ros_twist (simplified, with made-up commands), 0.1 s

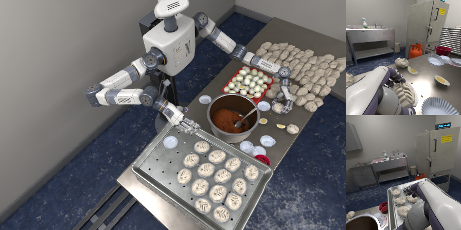R 497 -368 381, 44 60 -67, 87 -48 14, 96, tips 15 -12 123, 21 106 124, 4 106 125, -13 107 122, -28 104 102. L 717 184 23, -7 -67 -74, -94 29 -17, 60, tips 16 -10 124, 21 -84 126, 4 -87 126, -12 -81 122, -28 -82 110. Base. Camera 906 -825 1330, -43 36 -83, 75 66 -10

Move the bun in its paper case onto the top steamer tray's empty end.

right_twist: {linear: {x: 0.000, y: 0.000, z: 0.000}, angular: {x: 0.00, y: 0.00, z: 0.00}}
right_gripper: {position: 0.096}
right_thumb: {thumb_x: 0.000, thumb_y: 0.000, thumb_z: 0.000}
right_index: {index_x: 0.000, index_y: 0.000, index_z: 0.000}
right_middle: {middle_x: 0.000, middle_y: 0.000, middle_z: 0.000}
right_ring: {ring_x: 0.000, ring_y: 0.000, ring_z: 0.000}
right_little: {little_x: 0.000, little_y: 0.000, little_z: 0.000}
left_twist: {linear: {x: 0.000, y: 0.000, z: 0.047}, angular: {x: 0.00, y: 0.00, z: 0.00}}
left_gripper: {position: 0.057}
left_thumb: {thumb_x: 0.000, thumb_y: 0.000, thumb_z: 0.000}
left_index: {index_x: 0.000, index_y: 0.000, index_z: 0.000}
left_middle: {middle_x: 0.000, middle_y: 0.000, middle_z: 0.000}
left_ring: {ring_x: 0.000, ring_y: 0.000, ring_z: 0.000}
left_little: {little_x: 0.000, little_y: 0.000, little_z: 0.000}
cmd_vel: {linear: {x: 0.000, y: 0.000}, angular: {z: 0.00}}
